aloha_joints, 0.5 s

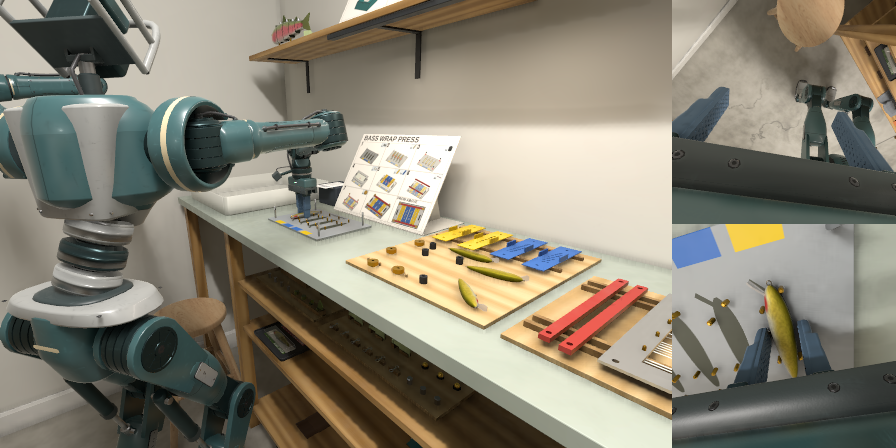R joints 94 37 -106 78 -84 78 -102, 543 -225 22, -1 0 -100, 60 80 -1, 30. L joints -12 116 27 111 118 -93 30, 365 370 235, 0 0 -100, 0 -100 0, 110. Torso joints 368. Base. Camera -576 -693 327, 92 29 -28, 29 -96 -3
[-0.206, 2.021, 0.464, 1.931, 2.065, -1.618, 0.525, 1.00, 1.639, 0.641, -1.855, 1.367, -1.462, 1.353, -1.788, 0.27, 0.368, 0.000, 0.000, 0.000]

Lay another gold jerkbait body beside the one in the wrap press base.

[-0.205, 2.024, 0.466, 1.929, 2.067, -1.620, 0.525, 1.00, 1.760, 0.767, -1.880, 1.481, -1.418, 1.414, -1.644, 0.33, 0.367, 0.000, 0.000, 0.000]
